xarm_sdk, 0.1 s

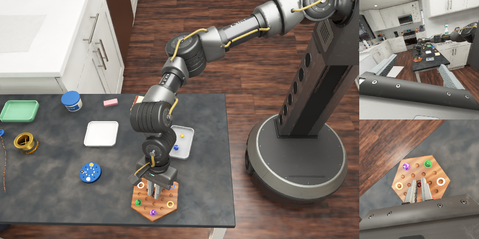R 495 -712 34, 30 -15 -94, -44 -90 0, 12. L 459 35 413, -7 -99 -7, -91 10 -41, 110. Camera 799 -595 875, -56 -5 -83, -3 100 -4
right.set_servo_cartesian([494.9, -711.8, 34.0, 179.9, -19.5, -26.3])
right.set_gripper_position(93)
left.set_servo_cartesian([458.8, 35.3, 413.0, -99.8, -65.5, -175.3])
left.set_gripper_position(850)

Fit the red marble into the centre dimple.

right.set_servo_cartesian([495.3, -712.1, 32.5, 179.9, -19.6, -26.3])
right.set_gripper_position(0)
left.set_servo_cartesian([458.5, 35.9, 413.0, -99.8, -65.6, -175.3])
